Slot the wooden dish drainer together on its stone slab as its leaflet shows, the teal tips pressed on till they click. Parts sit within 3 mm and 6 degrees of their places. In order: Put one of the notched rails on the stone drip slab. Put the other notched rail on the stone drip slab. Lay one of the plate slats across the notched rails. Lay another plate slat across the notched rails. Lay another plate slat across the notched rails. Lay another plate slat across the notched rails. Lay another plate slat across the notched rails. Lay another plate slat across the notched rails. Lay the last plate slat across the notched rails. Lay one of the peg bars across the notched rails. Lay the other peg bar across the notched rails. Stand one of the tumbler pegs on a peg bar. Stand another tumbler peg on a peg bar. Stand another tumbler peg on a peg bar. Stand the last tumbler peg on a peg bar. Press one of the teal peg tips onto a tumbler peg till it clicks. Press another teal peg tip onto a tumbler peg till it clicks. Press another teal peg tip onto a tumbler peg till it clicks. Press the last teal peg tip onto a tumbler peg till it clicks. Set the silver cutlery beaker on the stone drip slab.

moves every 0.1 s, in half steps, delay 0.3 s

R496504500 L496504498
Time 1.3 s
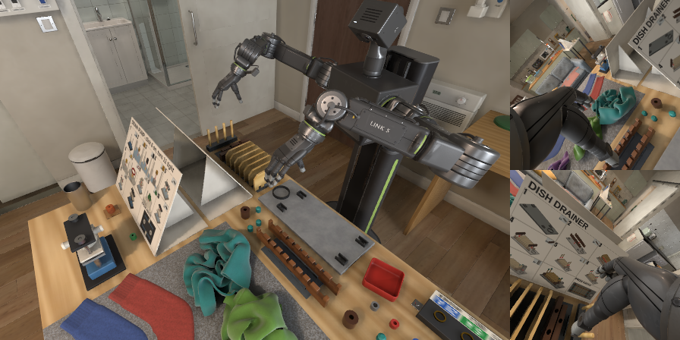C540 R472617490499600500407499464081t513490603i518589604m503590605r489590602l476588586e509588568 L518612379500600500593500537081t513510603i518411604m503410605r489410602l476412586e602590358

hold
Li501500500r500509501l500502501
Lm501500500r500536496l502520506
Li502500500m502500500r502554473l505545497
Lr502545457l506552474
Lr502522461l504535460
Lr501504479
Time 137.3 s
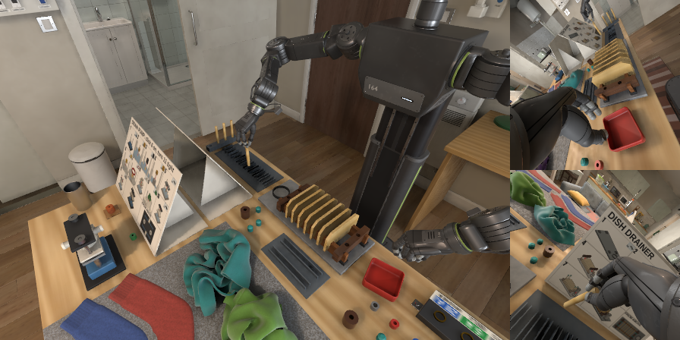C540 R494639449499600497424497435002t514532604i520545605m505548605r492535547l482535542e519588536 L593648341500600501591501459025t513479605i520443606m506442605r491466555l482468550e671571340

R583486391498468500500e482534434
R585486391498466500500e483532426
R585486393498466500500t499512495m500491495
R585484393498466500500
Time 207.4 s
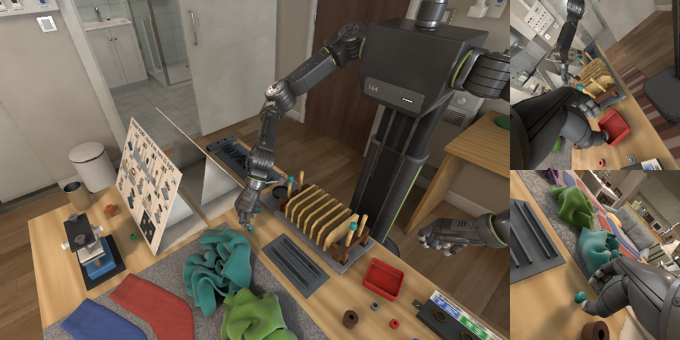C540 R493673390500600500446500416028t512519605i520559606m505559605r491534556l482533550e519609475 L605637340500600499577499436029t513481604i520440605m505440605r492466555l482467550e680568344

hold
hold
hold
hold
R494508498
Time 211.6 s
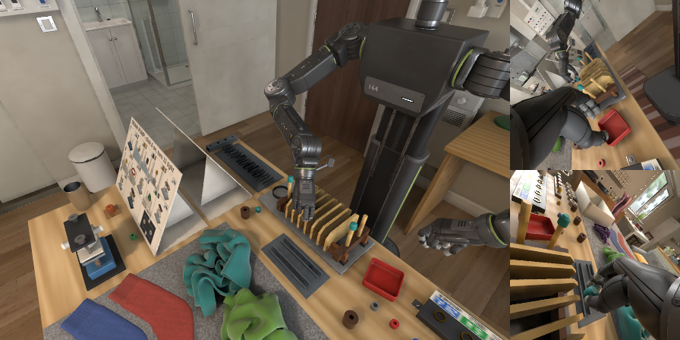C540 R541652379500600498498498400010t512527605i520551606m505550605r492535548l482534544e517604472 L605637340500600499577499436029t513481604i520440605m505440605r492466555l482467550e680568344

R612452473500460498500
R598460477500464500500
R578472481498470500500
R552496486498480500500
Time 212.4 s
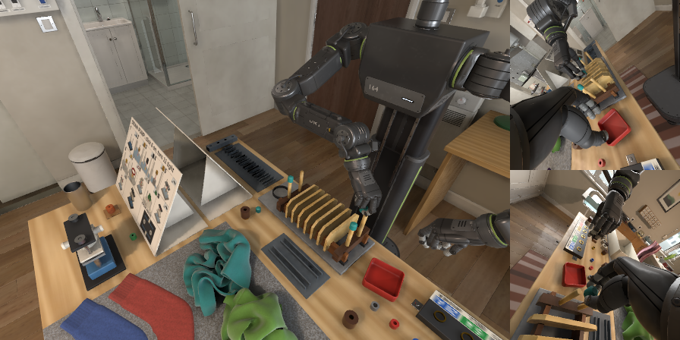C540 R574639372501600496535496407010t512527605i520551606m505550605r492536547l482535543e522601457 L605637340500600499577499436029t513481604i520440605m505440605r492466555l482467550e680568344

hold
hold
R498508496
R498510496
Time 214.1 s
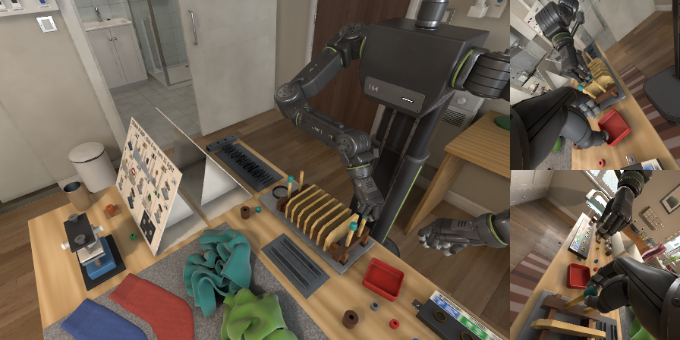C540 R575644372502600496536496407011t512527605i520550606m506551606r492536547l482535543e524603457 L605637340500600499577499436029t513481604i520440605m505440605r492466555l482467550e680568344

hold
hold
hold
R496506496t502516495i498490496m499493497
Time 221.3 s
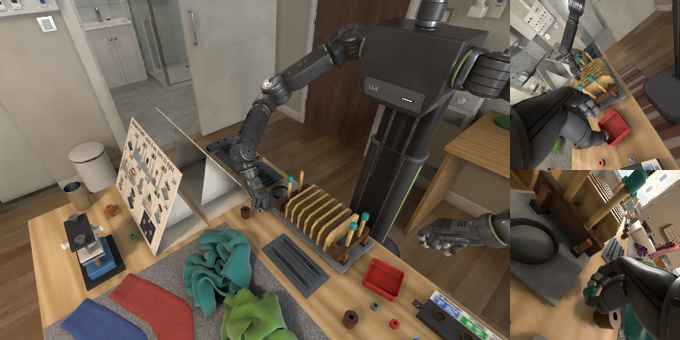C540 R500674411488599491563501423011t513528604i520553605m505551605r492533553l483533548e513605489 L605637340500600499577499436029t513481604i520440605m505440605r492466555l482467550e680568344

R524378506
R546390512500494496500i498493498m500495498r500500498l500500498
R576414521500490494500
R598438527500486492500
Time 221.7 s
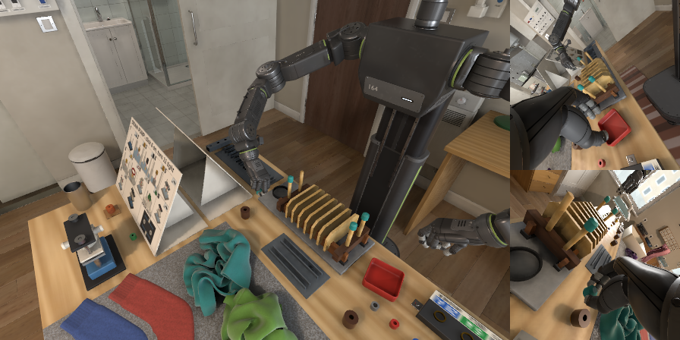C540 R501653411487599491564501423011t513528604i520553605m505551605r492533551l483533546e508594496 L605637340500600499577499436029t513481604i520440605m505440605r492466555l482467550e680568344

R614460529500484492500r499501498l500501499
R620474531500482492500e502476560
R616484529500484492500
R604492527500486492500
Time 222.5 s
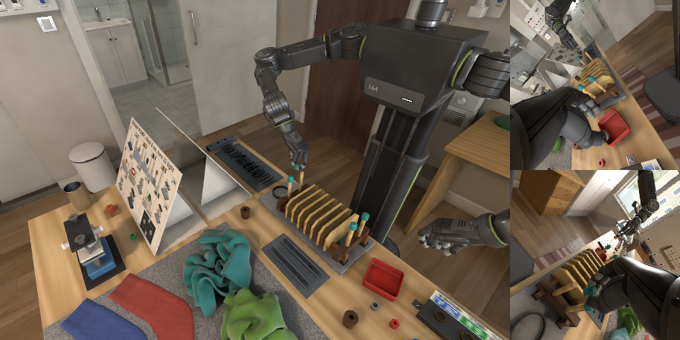C540 R535637420494599489574497433011t513528604i520553605m505551605r491534548l482534544e507588508 L605637340500600499577499436029t513481604i520440605m505440605r492466555l482467550e680568344

hold
hold
R494506500
hold
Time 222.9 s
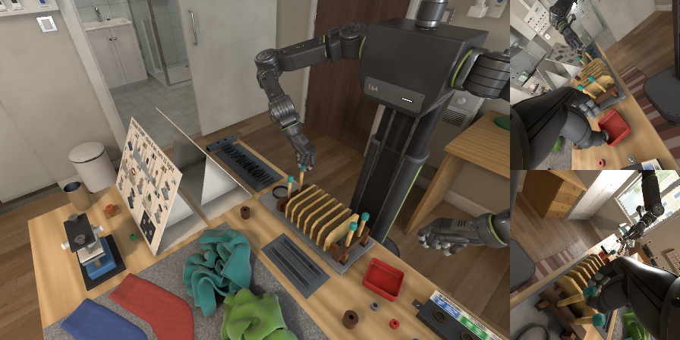C540 R538640421495599489575496434011t513528604i520553605m505551605r492535547l482535543e508590508 L605637340500600499577499436029t513481604i520440605m505440605r492466555l482467550e680568344

R492508500
R488510500
R488514500
R490514500
R492514498
R494514498
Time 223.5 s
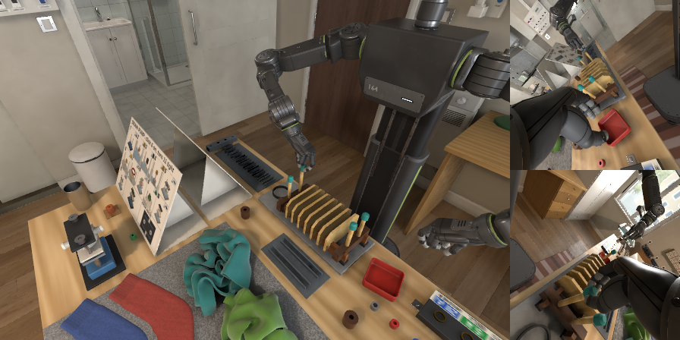C540 R537641421495599489575496434011t513528604i520553605m505551605r492535547l482535543e508590508 L605637340500600499577499436029t513481604i520440605m505440605r492466555l482467550e680568344

R494514498
R494514498
R494512498
hold
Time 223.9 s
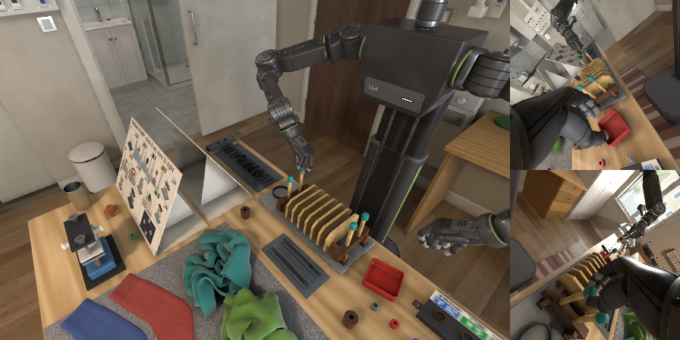C540 R537643421495599489575496434011t513528604i520553605m505551605r492535547l482535543e508591508 L605637340500600499577499436029t513481604i520440605m505440605r492466555l482467550e680568344

R494508500
hold
hold
R494508498t502517494i499489496m500492496r500501500
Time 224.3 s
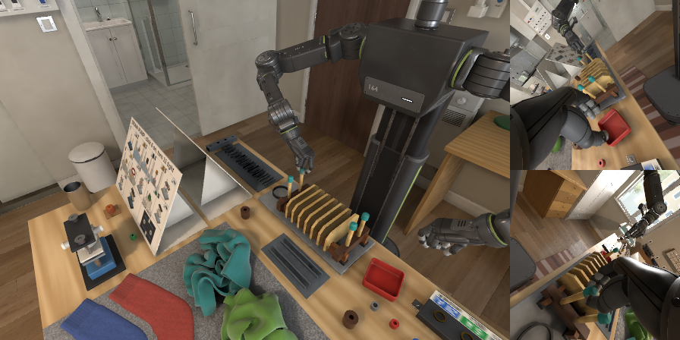C540 R537644421495599489575496434011t513528604i520553605m505551605r492535547l482535543e508592508 L605637340500600499577499436029t513481604i520440605m505440605r492466555l482467550e680568344

R494510498t503522491i498486495m499489495
R494512498t503523491
R494516500t503523490
R494518500
R494520500
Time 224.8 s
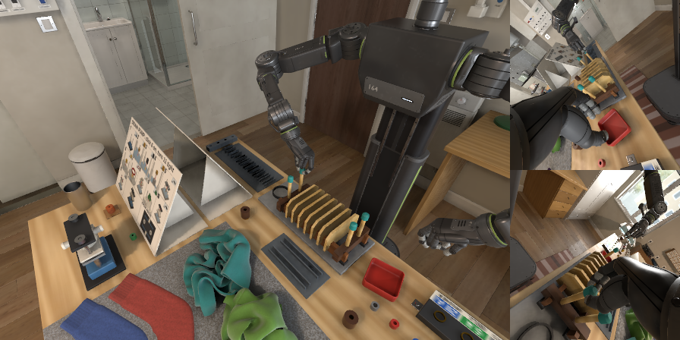C540 R537644421495599489575496434010t512528604i520552605m505550604r492536547l482535543e508592508 L605637340500600499577499436029t513481604i520440605m505440605r492466555l482467550e680568344

R492522500
R492522500
R492518498
hold
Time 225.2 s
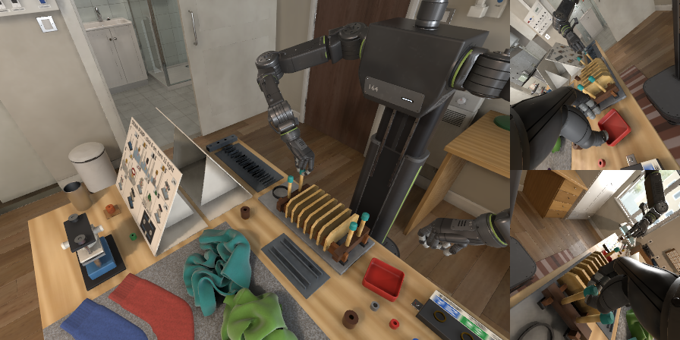C540 R537645421495599489575496434009t512529604i519552605m504550604r492536547l482535543e508592508 L605637340500600499577499436029t513481604i520440605m505440605r492466555l482467550e680568344

hold
hold
R492510500t502512496i499493498m500495498 L480494498502492500500
R492506500t501500500i500499500m500499500 L462482502502482500500
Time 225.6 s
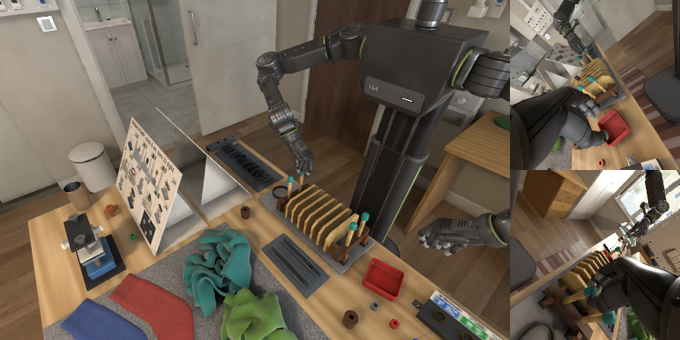C540 R537646421495599489575496434009t512529604i519552605m504550604r492536547l482535543e508593508 L605637340500600499577499436029t513481604i520440605m505440605r492466555l482467550e680568344

R492504500t500499500i500501500m500501500 L442468504500472500500
R492500500t500499500i500502500m500502500 L428460505500464500500
R492484500t500499500i500503500m500503500 L420454507500460500500
R492458498t500498500i500503500m500503500 L416450507502456502500
R490424496t500493500i500506500m500507500r500500502l500500502 L414448509502456502500
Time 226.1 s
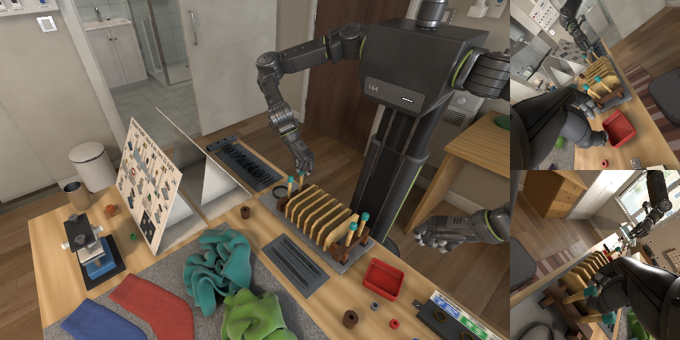C540 R537646421495599489575496434013t512526604i520553605m504551605r492536547l482535543e508593508 L599634341500600499583499445029t513481604i520440605m505440605r492466555l482467550e677567342

R486402492m501506500r500499503l500499503 L414450507502456502500
R480406488502512498500i500503500r500498504l500499505e490448518 L414450507500456500500
R474428484502524498500r500499505e492452520 L414450507500456500500
R470452482502536496500 L412448507500454502500e474470494
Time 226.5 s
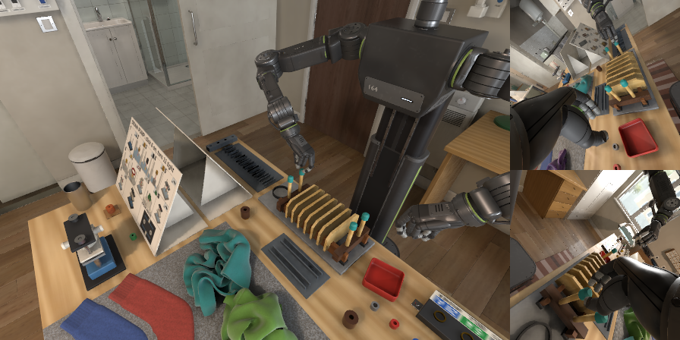C540 R536638421495599489575496434022t512523604i520558605m504556605r492535548l482535544e507588508 L585625343500600500594500467029t513481604i520440605m505440605r492466555l482467550e671565340

R470466482502542496500r500500503 L412448507502454502500e470466494
R470474482502546494500l500500501 L414450507502456502500e462460496
R468476480502548494500r500500502 L418452507500458502500e460462498
R464476478502548496500 L430460505500464500500
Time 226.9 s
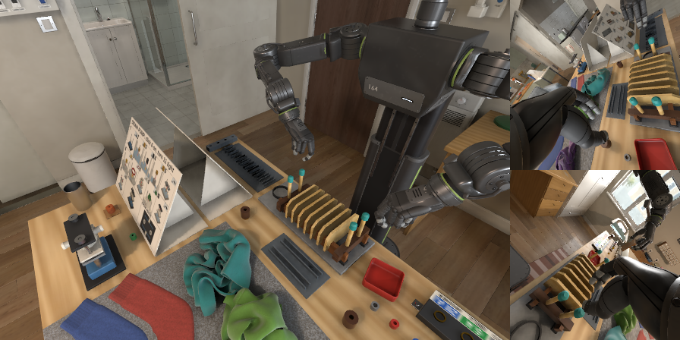C540 R533625418495599491565496424027t512519604i520560605m505559605r492534553l482534548e506583508 L571616344500600500600500492029t513481604i520440605m505440605r492466555l482467550e660560337

R462476476502548496500r500500501l501499501 L444468504500472500500
R462476474502548496500l501499501 L464482500500482500500
R462476474502550496500
R462474474502550496500
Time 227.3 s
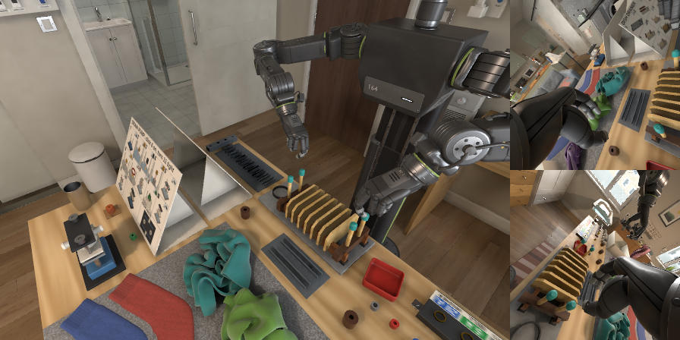C540 R528621415495600494541496409028t512519604i520560605m505559605r492534555l481534549e505581508 L559608346500600500599500515029t513481604i520440605m505440605r492466555l482467550e649555336

R462474474502548496500
R462474474502548496500 L496502498
R462476474502548496500
R462476476502548496500
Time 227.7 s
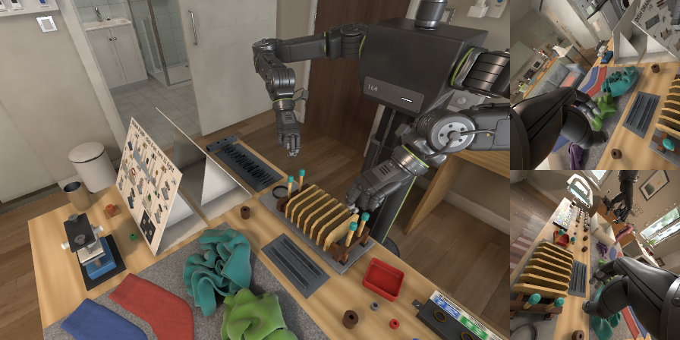C540 R523616412497600496514497401028t512519604i520560605m505559605r492534556l482533550e504579505 L556606346500600500598500521029t513481604i520440605m505440605r492466555l482467550e647554336

R462476476502548496500
R462474476502548496500
R464474476502546496500e496474482
R468480478502540498500e494460490
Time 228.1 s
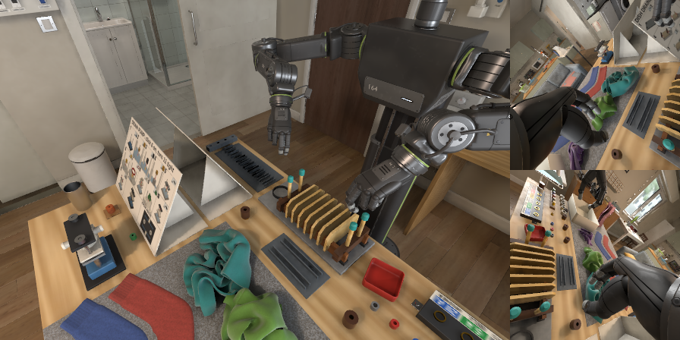C540 R517612408498600498486498401028t512519604i520560605m505559605r492534556l482533550e504578501 L556606346500600500598500521029t513481604i520440605m505440605r492466555l482467550e647554336

R474486482502532498500e496458492
R482492488502520500500e496462506
Re498474514
hold
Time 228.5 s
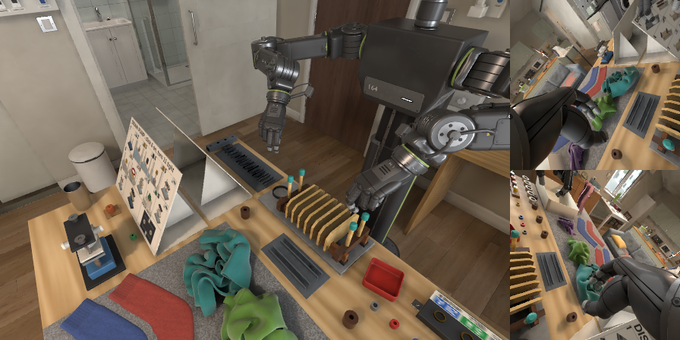C540 R512607404500600500462500408028t512519604i520560605m505559605r492534556l482533550e503574496 L556606346500600500598500521029t513481604i520440605m505440605r492466555l482467550e647554336

hold
hold
hold
R496502496
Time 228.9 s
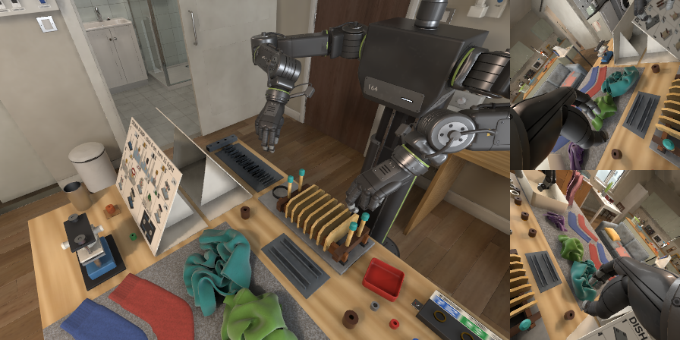C540 R511606404500600500456500410028t512519604i520560605m505559605r492534556l482533550e503572495 L556606346500600500598500521029t513481604i520440605m505440605r492466555l482467550e647554336

hold
L496500498
hold
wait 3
B500496500
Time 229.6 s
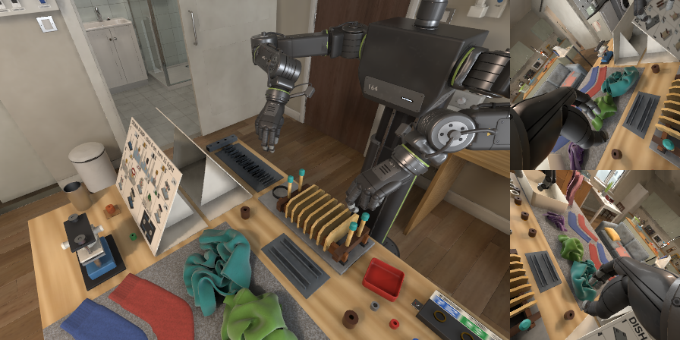C540 R511606404500600500456500410028t512519604i520560605m505559605r492534556l482533550e503572495 L556606346500600500598500521029t513481604i520440605m505440605r492466555l482467550e647554336

B500490500
B500482500
B499474500
B499467500
B499460500
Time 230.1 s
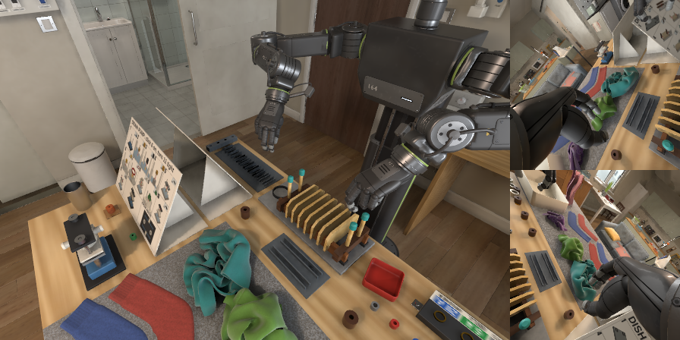C540 R510606405500600501456500410028t512519604i520560605m505559605r492534556l482533550e500572498 L555606348499600500598501521029t513481604i520440605m505440605r492466555l482467550e644554339

B499454500
B499448500
B499444500
B498439500
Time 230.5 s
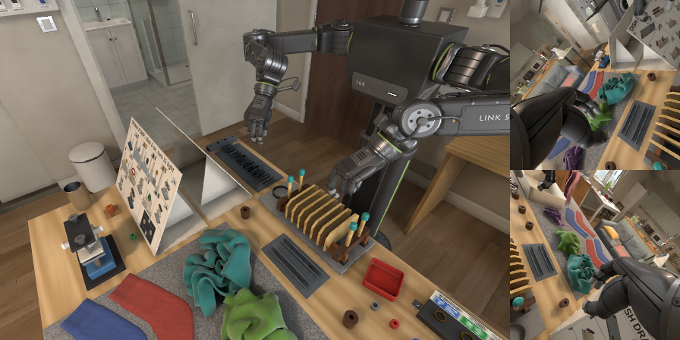C540 R500606418500600500456500410028t512519604i520560605m505559605r492534556l482533550e491572512 L545606361500600500598500521029t513481604i520440605m505440605r492466555l482467550e635553352

B498435500
B498432500
B498431500
B498429500
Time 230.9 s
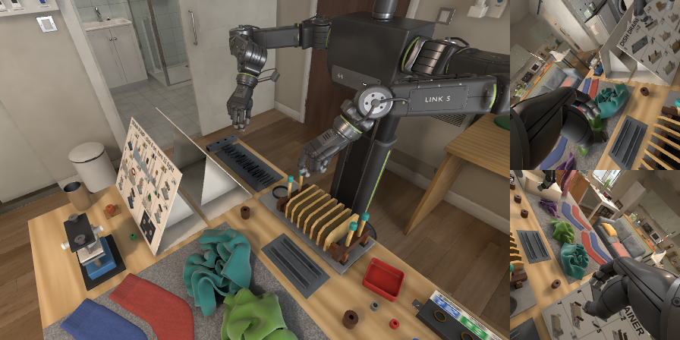C540 R486606438500600500456500410028t512519604i520560605m505559605r492534556l482533550e476572532 L531606380500600500598500521029t513481604i520440605m505440605r492466555l482467550e620554373

B499429500
B499429500
B498431500
B498433500
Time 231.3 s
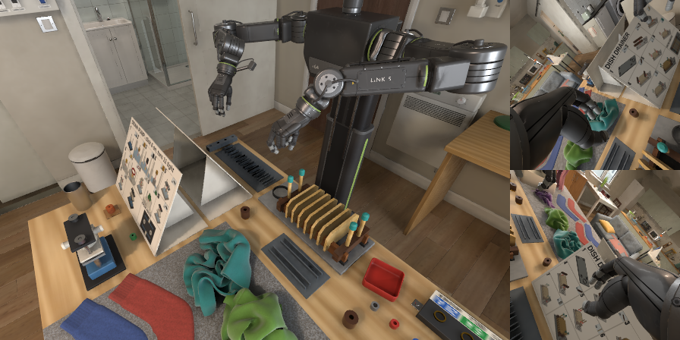C540 R468606462500600500456500410028t512519604i520560605m505559605r492534556l482533550e458572557 L513606405500600500598500521029t513481604i520440605m505440605r492466555l482467550e602554397

B499436500
B499439500
B498444500
B498450500
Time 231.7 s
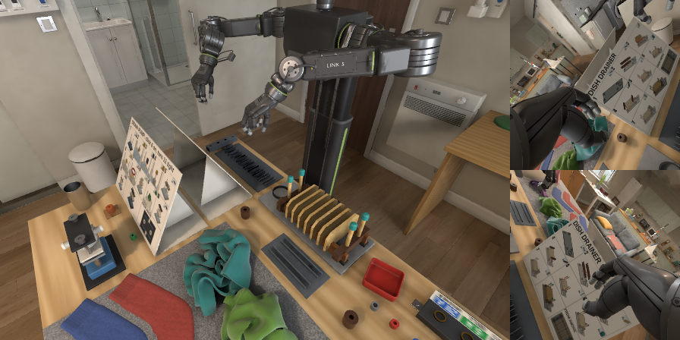C540 R450606486500600500456500410028t512519604i520560605m505559605r492534556l482533550e441572580 L495606429500600500598500521029t513481604i520440605m505440605r492466555l482467550e585554420

B499455500
B500461500
L498504492 B499468500
B499476500
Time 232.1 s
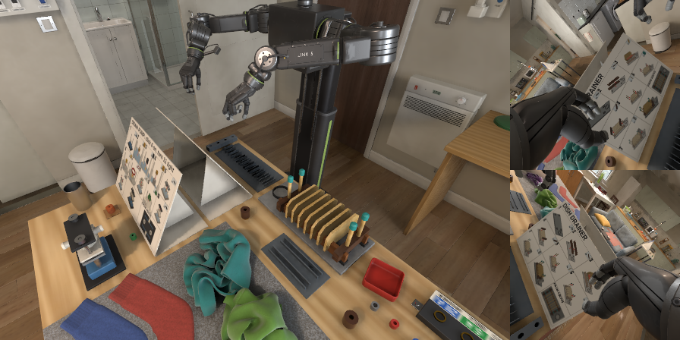C540 R437606505500600500456500410028t512519604i520560605m505559605r492534556l482533550e428572598 L481606448500600500598500521029t513481604i520440605m505440605r492466555l482467550e572554438

B500483500
B500490500
B500496501
B500496506
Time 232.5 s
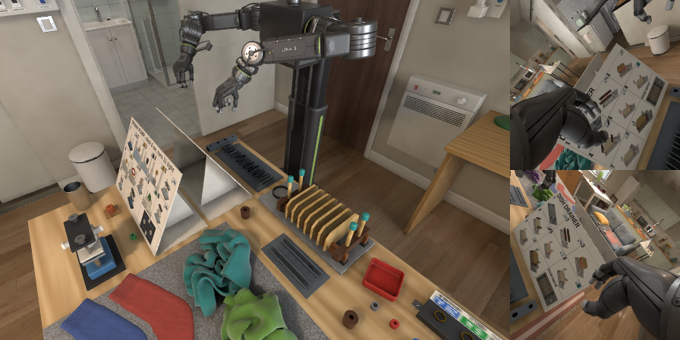C540 R429606515500600500456500410028t512519604i520560605m505559605r492534556l482533550e421572607 L474606458500600500598500521029t513481604i520440605m505440605r492466555l482467550e565554447

B500492512
B500487519
B500482525
B501477532
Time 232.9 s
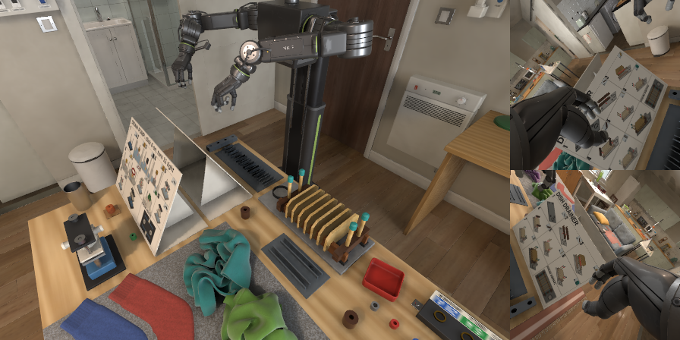C540 R429606515500600500457500410028t512519604i520560605m505559605r492534556l482533550e419572607 L474606458500600500598500522029t513481604i520440605m505440605r492466555l482467550e566554450

B501472538
B501468544
B501464549
B502460555
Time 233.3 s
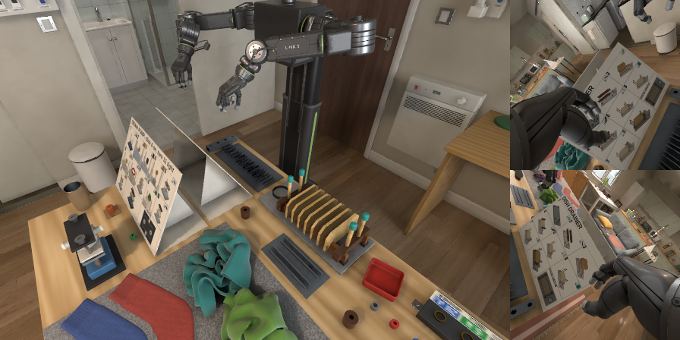C540 R429606513500600500464500407028t512519604i520560605m505559605r492534556l482533550e411572602 L478606460500600500595500530029t513481604i520440605m505440605r492466555l482467550e571554459

B503457560
B503453565
B503450569
B503447573
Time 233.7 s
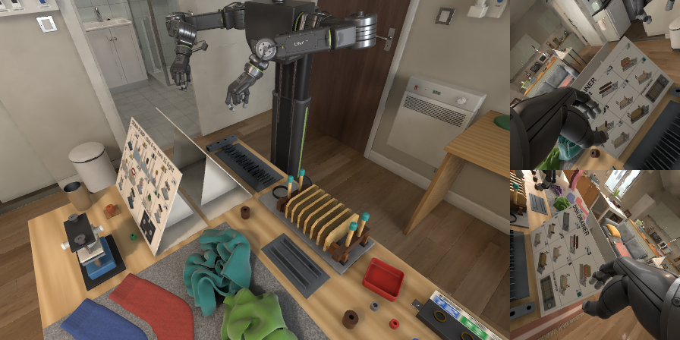C540 R429606508500600500479500402028t512519604i520560605m505559605r492534556l482533550e397572593 L487606463499600500590501544029t513481604i520440605m505440605r492466555l482467550e578554478

B504445577
B504443580
B505441582
B505440584
